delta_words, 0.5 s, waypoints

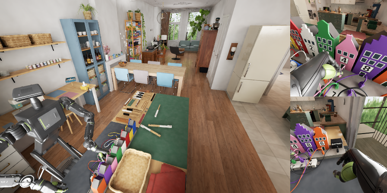R -573 963 408, 43 79 44, 72 -1 -69, 10, tips 15 29 124, 15 64 125, 6 43 74, -10 40 66, -22 39 59. L -353 999 606, 24 77 -59, -93 1 -37, 0, tips 16 -42 126, 16 -53 126, 7 -44 70, -10 -40 62, -21 -39 56. Base. Camera 1077, -1 51 86, 100 2 0

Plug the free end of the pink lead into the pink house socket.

R right 0 tipaway 0 open 1t500500500i500501500m500500500r500500500l501500499 L left 1 down 10 away 3 tipaway 0t501475490i504523490m500500494r500499497l500499496 B500500500
